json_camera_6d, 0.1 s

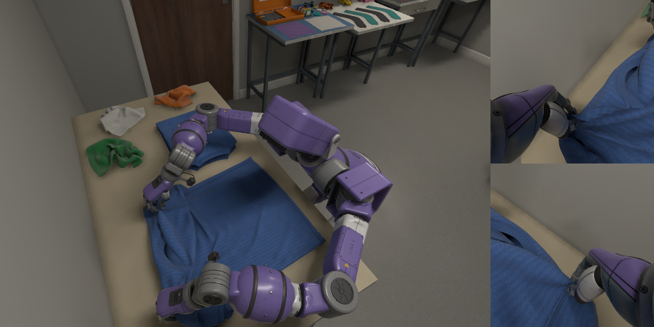R -299 157 988, -6 70 71, -87 30 -38, 0, tips 14 45 121, 16 60 125, 4 59 125, -13 55 121. L -187 390 760, -8 69 72, 99 -1 11, 0, tips 17 -47 121, 24 -58 126, 5 -54 124, -13 -49 121. Base. Camera 1697, 2 -69 -73
{"right": {"position": [-0.299, 0.157, 0.988], "rotation": [0.482, 0.643, -0.595, -0.874, 0.303, -0.381], "gripper": 0.000, "thumb": [0.014, 0.045, 0.121], "index": [0.016, 0.060, 0.125], "middle": [0.004, 0.059, 0.125], "ring": [-0.013, 0.055, 0.121]}, "left": {"position": [-0.187, 0.390, 0.760], "rotation": [-0.083, -0.722, 0.687, 0.994, -0.006, 0.113], "gripper": 0.000, "thumb": [0.017, -0.047, 0.121], "index": [0.024, -0.058, 0.126], "middle": [0.005, -0.054, 0.124], "ring": [-0.013, -0.049, 0.121]}, "base": [0.000, 0.000, 0.000]}

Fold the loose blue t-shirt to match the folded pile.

{"right": {"position": [-0.315, 0.154, 0.983], "rotation": [0.482, 0.644, -0.594, -0.873, 0.298, -0.385], "gripper": 0.000, "thumb": [0.020, 0.072, 0.106], "index": [0.020, 0.038, 0.116], "middle": [0.005, 0.048, 0.120], "ring": [-0.013, 0.055, 0.121]}, "left": {"position": [-0.192, 0.392, 0.757], "rotation": [-0.130, -0.721, 0.681, 0.988, -0.035, 0.151], "gripper": 0.000, "thumb": [0.020, -0.075, 0.104], "index": [0.019, -0.033, 0.114], "middle": [0.005, -0.045, 0.120], "ring": [-0.013, -0.049, 0.121]}, "base": [0.000, 0.000, 0.000]}
